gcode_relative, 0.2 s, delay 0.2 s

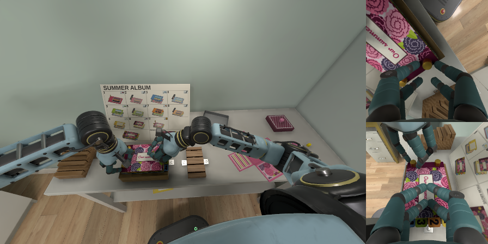R 398 -6 100, 25 73 -64, 95 -32 0, 0, tips 18 -6 130, 19 7 130, -19 8 130, -19 -5 130. L 410 121 90, 8 5 -100, -54 84 0, 26, tips 19 21 131, 19 -21 131, -19 -16 130, -19 16 130. Base. Head -20 49. Camera 126 -27 565, 62 -23 -75, -34 -94 0

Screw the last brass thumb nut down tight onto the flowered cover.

T2 G91 G1 X-3.3 Y3.5 Z1.0 A0.0 B0.0 C14.2 S27.6
